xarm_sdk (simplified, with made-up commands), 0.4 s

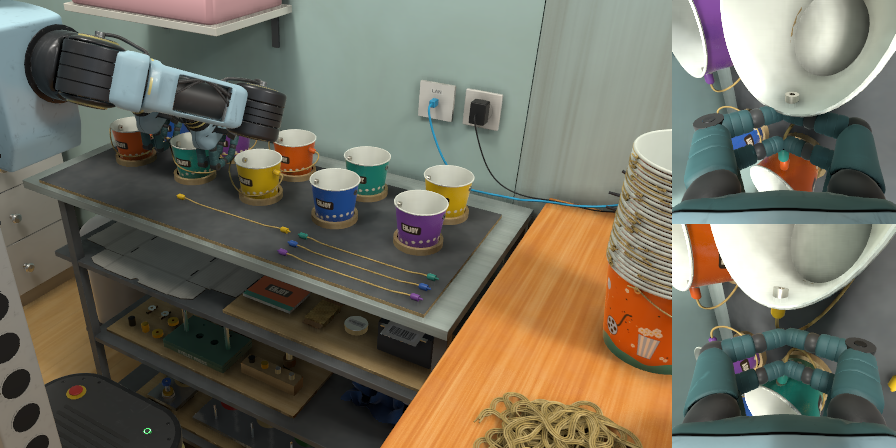R 512 -107 76, 53 -4 -85, -85 -4 -53, 0, tips 19 -3 110, 19 6 110, -19 6 109, -19 -5 109. L 511 67 83, 56 4 -83, -83 -5 -56, 0, tips 19 5 110, 19 -6 111, -19 -7 110, -19 7 110. Base. Camera -575 -1047 707, 75 44 -50, 51 -86 1
right.set_servo_cartesian([511.9, -106.6, 76.2, -148.2, -3.2, -89.5])
right.set_gripper_position(0)
right.move_thumb(18.6, -3.1, 109.7)
right.move_index(18.6, 6.4, 110.4)
right.move_middle(-18.6, 5.9, 109.1)
right.move_ring(-18.6, -5.1, 109.2)
left.set_servo_cartesian([510.7, 66.8, 83.3, -146.0, 0.1, -86.6])
left.set_gripper_position(0)
left.move_thumb(18.6, 5.0, 110.0)
left.move_index(18.6, -5.9, 111.0)
left.move_middle(-18.6, -6.8, 109.9)
left.move_ring(-18.6, 6.6, 109.9)
base.move(0.0, 0.0, 0.0)

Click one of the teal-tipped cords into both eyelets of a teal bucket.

right.set_servo_cartesian([510.5, -93.3, 76.5, -148.2, -3.2, -89.4])
right.move_thumb(18.6, 7.3, 100.9)
right.move_index(18.6, -10.0, 96.2)
right.move_middle(-18.6, -8.1, 96.9)
right.move_ring(-18.6, 8.8, 96.9)
left.set_servo_cartesian([510.3, 57.0, 82.5, -146.0, 0.1, -86.6])
left.move_thumb(18.6, 0.4, 107.3)
left.move_index(18.6, 1.1, 106.0)
left.move_middle(-18.6, -1.1, 106.0)
left.move_ring(-18.6, 0.8, 106.0)
base.move(0.0, 0.1, 0.0)
